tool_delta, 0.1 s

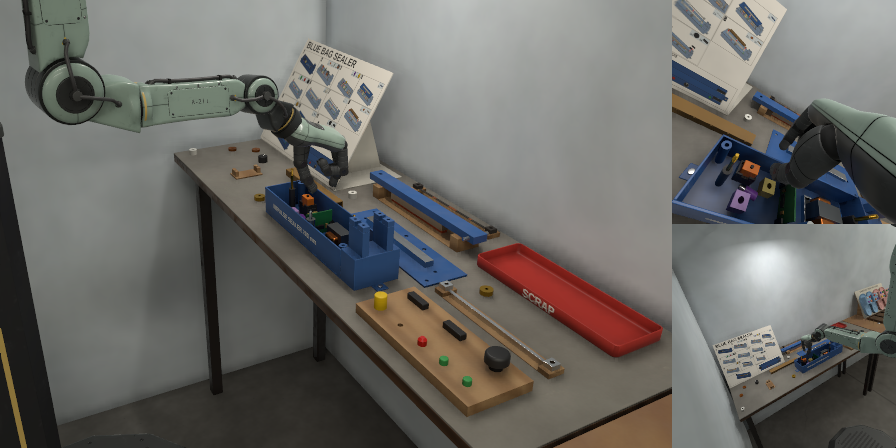R -15 578 1400, 10 99 11, 92 -14 38, 14, tips 19 31 149, 21 77 150, 8 52 89, -13 49 80. Base. Camera 671, 1 43 90, 100 -2 0

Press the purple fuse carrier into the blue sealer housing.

R500495501502500499497t500499500i500499500m500500500r500500500 B500500500
